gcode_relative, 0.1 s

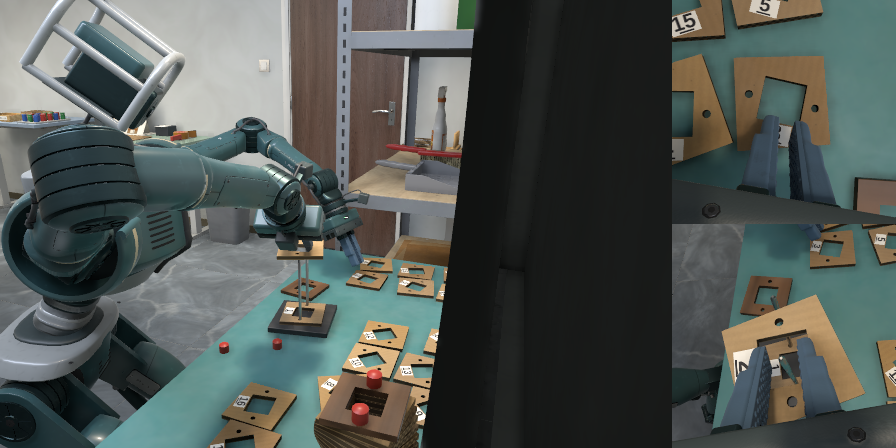R 382 -61 968, 17 71 -68, 98 -22 1, 22. L 517 187 831, 39 -31 -87, -63 -77 0, 10. Base. Camera 393 -896 1281, 6 95 -31, 100 -6 1

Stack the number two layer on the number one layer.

T1 G91 G1 X0.8 Y9.4 Z-1.0 A0.0 B-0.1 C-0.5 S26.1
